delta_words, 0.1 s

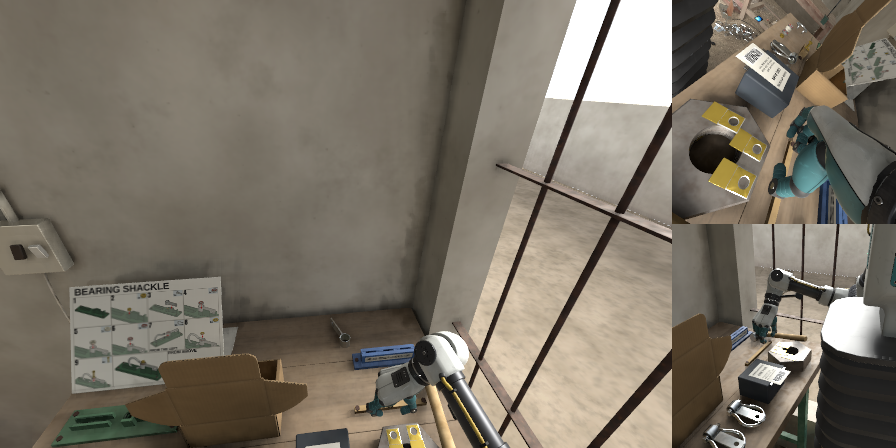R 129 700 357, 0 100 0, -100 0 -9, 26, tips 16 19 106, 16 75 107, 6 44 74, -10 40 66, -21 39 60. Base. Camera 789, 0 47 88, 100 0 0

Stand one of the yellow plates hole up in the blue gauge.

R right 1 down 12 near 10 tipaway 0 close 1t500500500i500500500m500500500r500500499l500500500 B500500500
